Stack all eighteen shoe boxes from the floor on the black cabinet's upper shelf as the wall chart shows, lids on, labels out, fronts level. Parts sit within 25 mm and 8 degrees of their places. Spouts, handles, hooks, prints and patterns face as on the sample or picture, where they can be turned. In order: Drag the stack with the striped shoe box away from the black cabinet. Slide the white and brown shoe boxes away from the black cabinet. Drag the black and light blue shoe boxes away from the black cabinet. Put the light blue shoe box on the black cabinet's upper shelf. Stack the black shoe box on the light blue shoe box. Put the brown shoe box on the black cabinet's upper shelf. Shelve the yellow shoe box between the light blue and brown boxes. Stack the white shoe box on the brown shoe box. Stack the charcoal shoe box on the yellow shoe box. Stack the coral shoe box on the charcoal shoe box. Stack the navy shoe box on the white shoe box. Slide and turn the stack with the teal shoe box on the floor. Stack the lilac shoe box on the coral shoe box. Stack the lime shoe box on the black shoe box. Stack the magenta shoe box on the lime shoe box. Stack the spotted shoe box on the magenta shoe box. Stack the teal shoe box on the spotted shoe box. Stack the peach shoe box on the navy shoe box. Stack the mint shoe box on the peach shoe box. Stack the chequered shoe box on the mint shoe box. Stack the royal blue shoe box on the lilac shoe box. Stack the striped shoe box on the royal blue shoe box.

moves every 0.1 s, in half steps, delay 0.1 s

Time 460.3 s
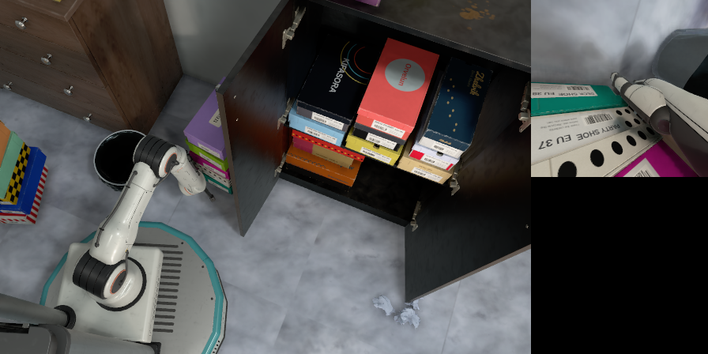C567 R431941453538546580421562502000t592636613i532614649m506620657r481611650l455597630e420787385

R477474465
R480460465
R483440471
R486418478
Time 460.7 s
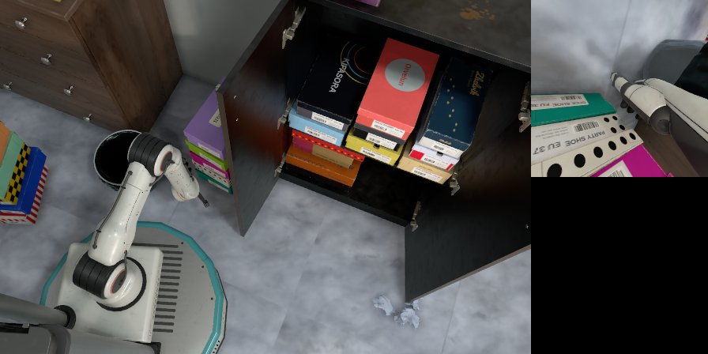C567 R426935446539546580421562502000t592636613i532614649m506620657r481611650l455597630e418780382

R488402481
R489392483
R489392483
R489392483
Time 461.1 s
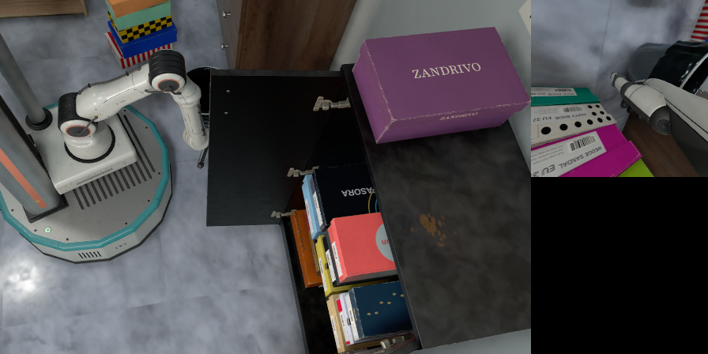C565 R526947489588546512459562567000t592636613i532614649m506620657r481611650l455597630e463792460

R480392500
R480394500
R482394500
R482398500
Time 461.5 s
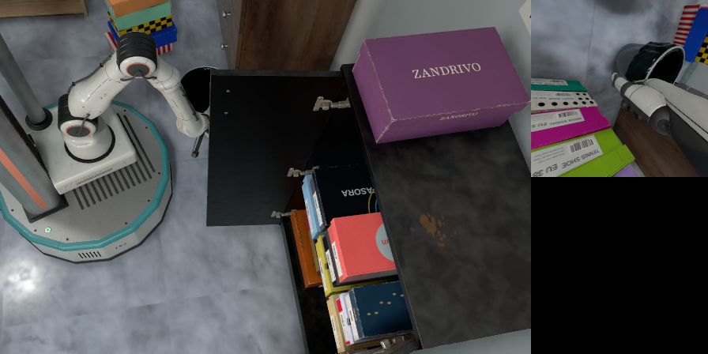C565 R521924489588546512459562567000t592636613i532614649m506620657r481611650l455597630e444774458

R484406498500500500500
R488424499
R492446497
R496472498
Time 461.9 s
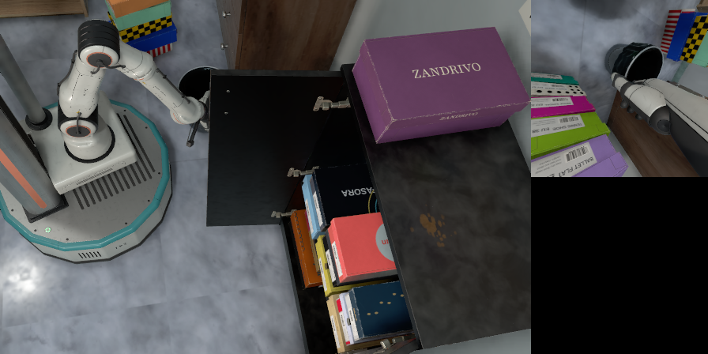C565 R517904489588546512458562567000t592636613i532614649m506620657r481611650l455597630e422763454

hold
hold
hold
hold
